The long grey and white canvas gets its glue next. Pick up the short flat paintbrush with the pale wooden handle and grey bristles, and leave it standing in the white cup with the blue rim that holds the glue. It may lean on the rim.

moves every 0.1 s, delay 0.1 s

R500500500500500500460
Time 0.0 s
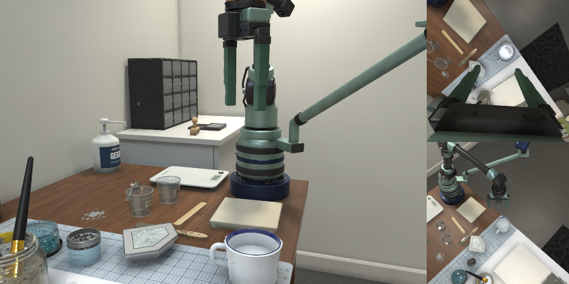C512 R513518390500600500544500410080

R498504503500502500460
R494510508500506500470
R488518515500510500500
R484525520500514500500
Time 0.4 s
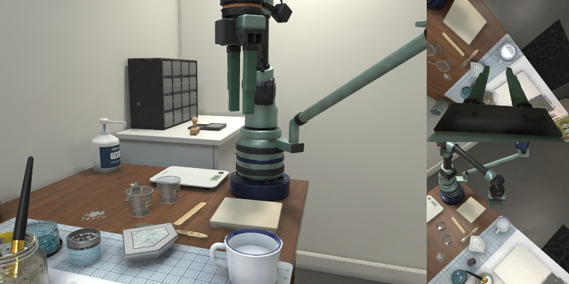C512 R510522394500600500536500407038

R483529522500516500500
R482531523500517500500
R482533522500517500500
R483534522500516500500
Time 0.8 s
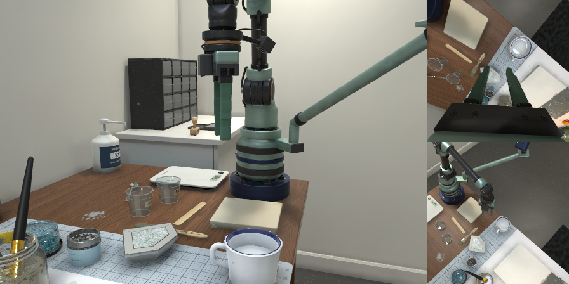C512 R502536403500600499512499401038

R484536521500516500500
R484537521500516500500
R484539520501516500500
R486541518500515500500
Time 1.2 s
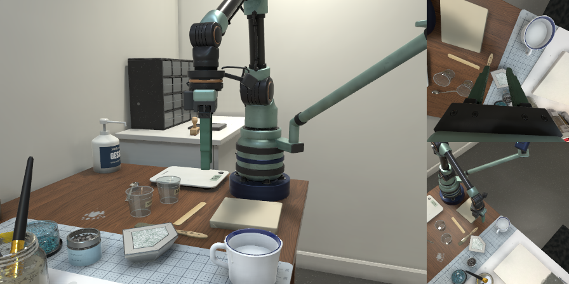C512 R495553413500600500487500401038

R488543515500512500500
R490544512500510500500
R493541509500508500500
R496534506500505500500
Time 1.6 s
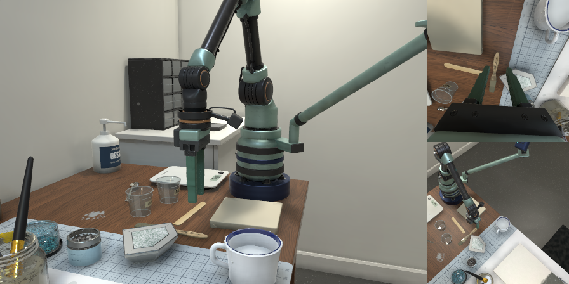C512 R490572418500600500471500404038

R498525503
R499517501
R500509500
R500504500
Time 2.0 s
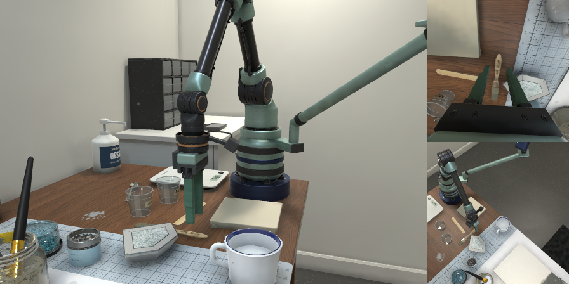C512 R490580419500600500469500405038

R500501500500501500500
hold
hold
R500500500
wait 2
R499509500
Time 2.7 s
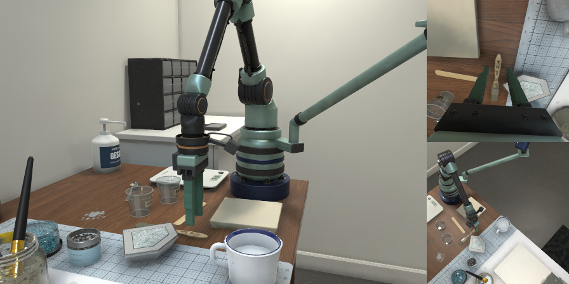C512 R490581419500600500469500405038

R498518501
R498520501500501500500
R499518500
R500512499
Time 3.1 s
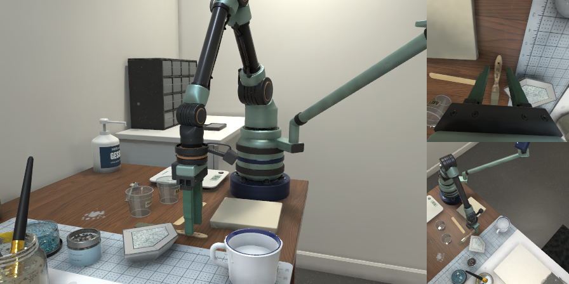C512 R489588419500600500468501405038

R500506499
hold
hold
R500501500500500500475
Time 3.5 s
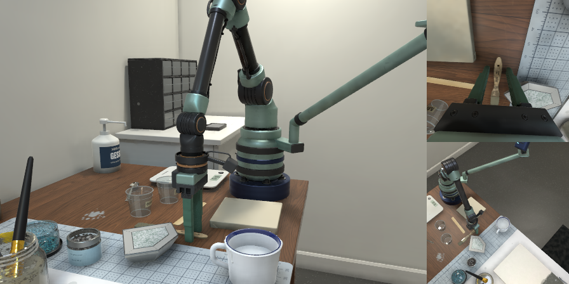C512 R489590419500600500468500405038

R500500500
hold
R500500500500500500493
hold
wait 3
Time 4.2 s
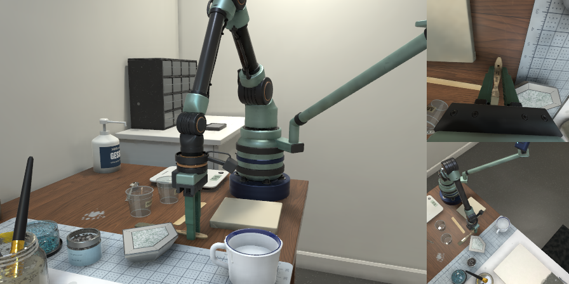C512 R489590419500600500468500405017

R501487499499502501500
R501473497498504501500
R503463493497506502500
R506457488495508502500
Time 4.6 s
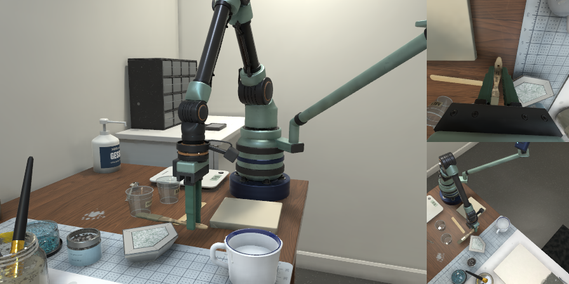C512 R490580418498600497462496407017

R509456480493510503500
R512459474492510502500
R515464468492510501500
R518468463491511501500
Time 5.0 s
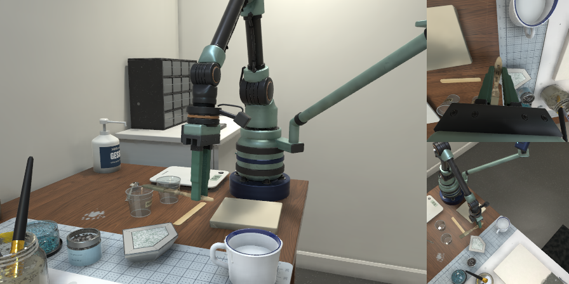C512 R495561407493599486449485415017

R520472460489511500500
R521476458489511499500
R522480457488512498500
R523484457488512496500
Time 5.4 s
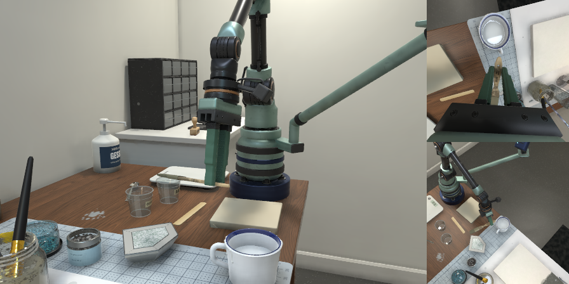C512 R503550389491595471435473429017

R522487459488513495500
R521489463488513495500
R519491466488512494500
R516494469489512493500
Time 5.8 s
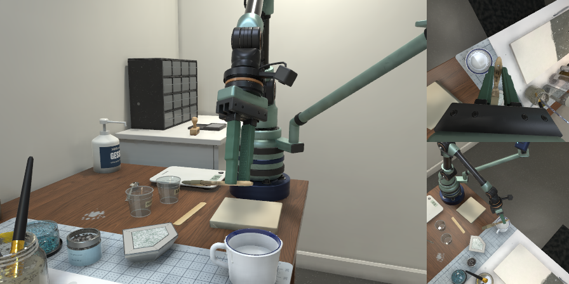C512 R512545372492590457420468448017

R515495473490513492500
R513496476490513492500
R511497479490512492500
R509497482490512492500
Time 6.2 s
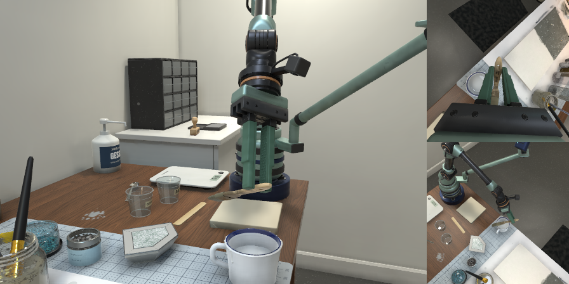C512 R517544362493583445409473470017

R507498486490512491500
R506498489491512491500
R504499493492510492500
R502499496494509493500
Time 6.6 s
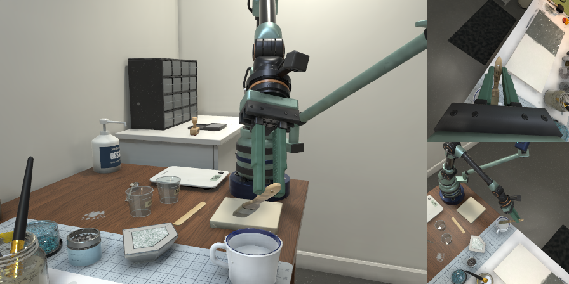C512 R520543356493576435402483489017

R501499497496506495500
R500500499497504497500
R500500500
hold
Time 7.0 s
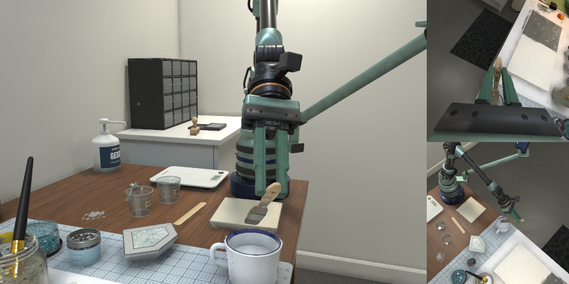C512 R520543356493573432401488497017

R500500500500500500500
R500500500
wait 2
R500508501
R500516503
R500524505
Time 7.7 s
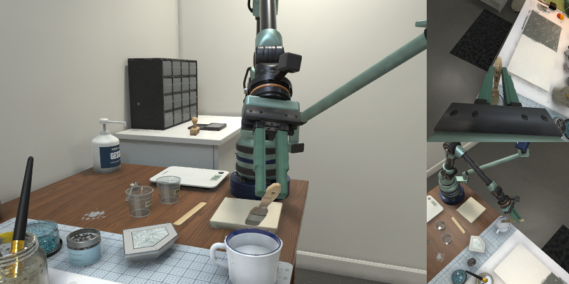C512 R520545356493573432401488497017

R499528507
R499530508
R499529507500501500500
R499523506
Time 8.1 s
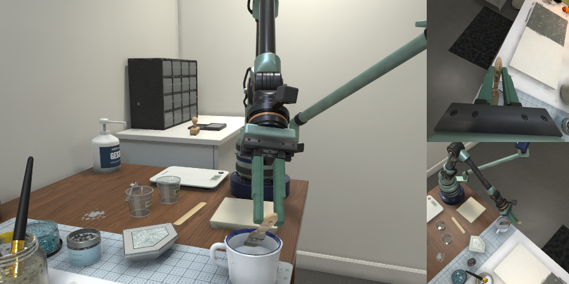C512 R520557359493573432401488497017

R499516504
R499510503
R500506502
hold
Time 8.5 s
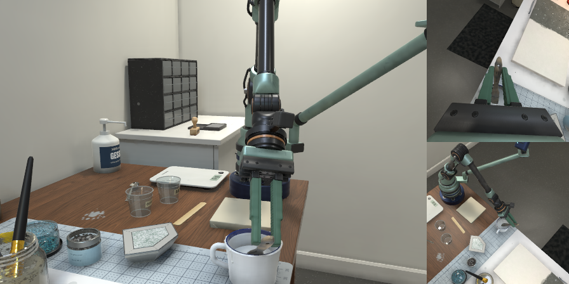C512 R519564361493573432401488498017

hold
hold
hold
R500500500500500500523
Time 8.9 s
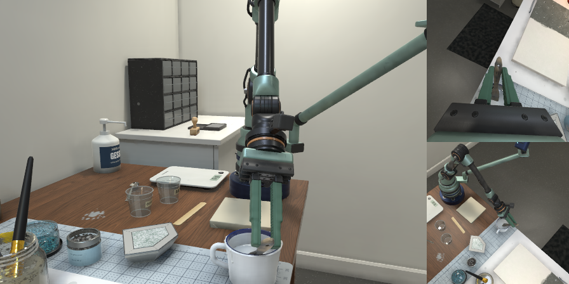C512 R519564361493573432401488498017

hold
hold
hold
hold
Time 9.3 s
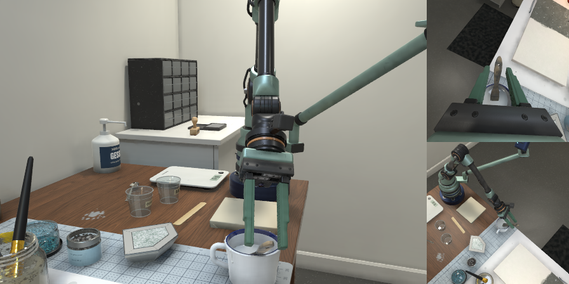C512 R519564361493573432401488498040

hold
R500497502
R501491507
R501484513
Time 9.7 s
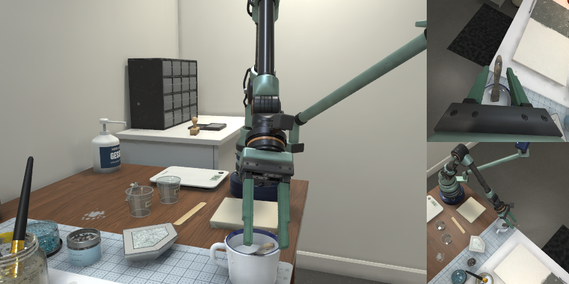C512 R519563362493573432401488498040

R502477518
R502472518
R502470517
R502472514
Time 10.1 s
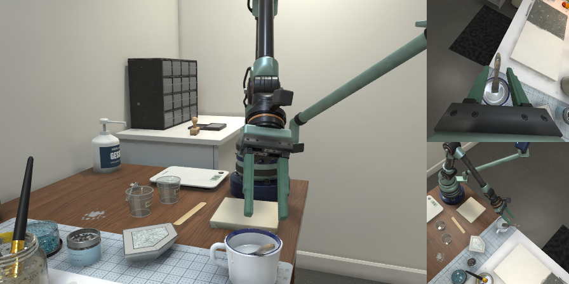C512 R520552369493573432401488498040

R501476510
R501481507
R500486504
R500491502
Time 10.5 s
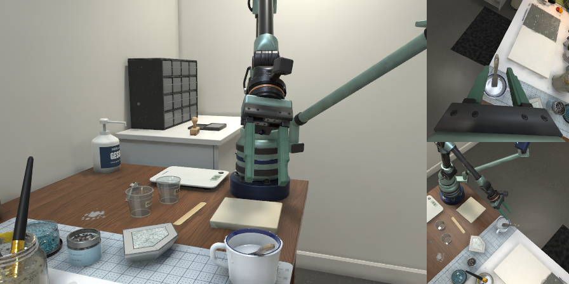C512 R521542373493573432401488498040

hold
hold
hold
hold
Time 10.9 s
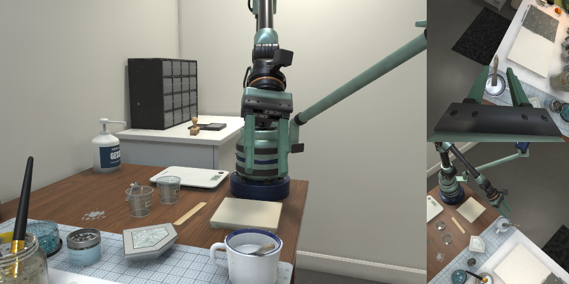C512 R521540374493573432401488498040

hold
hold
hold
hold
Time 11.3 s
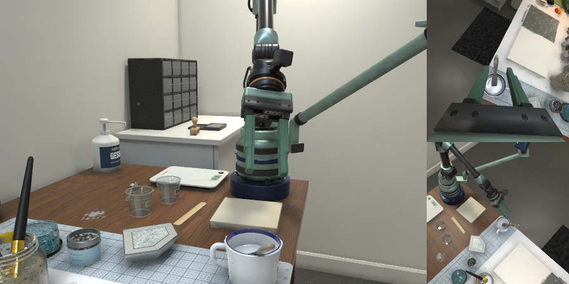C512 R521540373493573432401488498040

hold
hold
hold
hold
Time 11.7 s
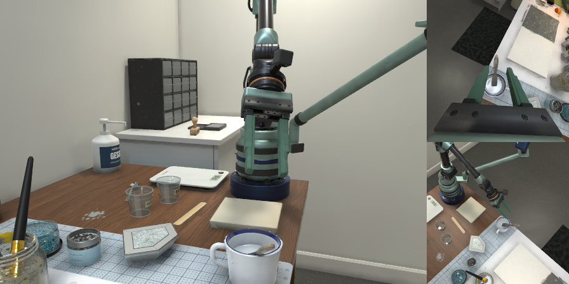C512 R521540373493573432401488498040

hold
hold
hold
hold
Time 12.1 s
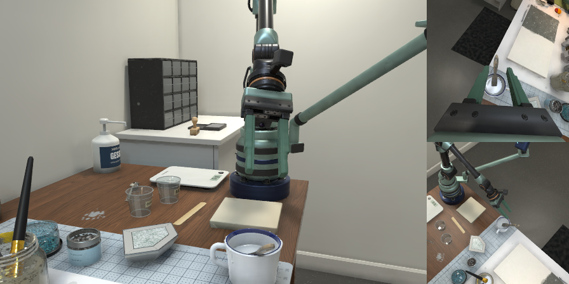C512 R521540373493573432401488498040

done
